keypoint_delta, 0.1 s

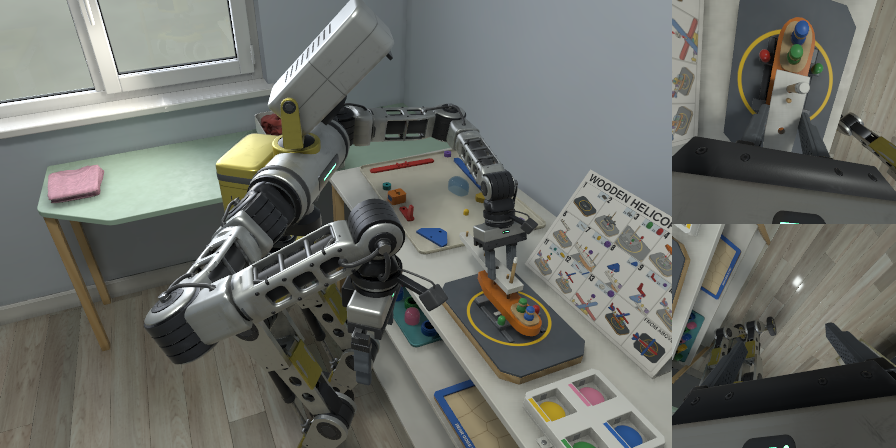R 34 577 524, 0 100 0, -34 0 -94, 110. L 355 790 931, 10 96 -27, -94 0 -33, 41. Base. Camera 917, -2 57 82, 100 4 0

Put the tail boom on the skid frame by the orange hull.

R500500500 L500503500509500503491500497 B500500500
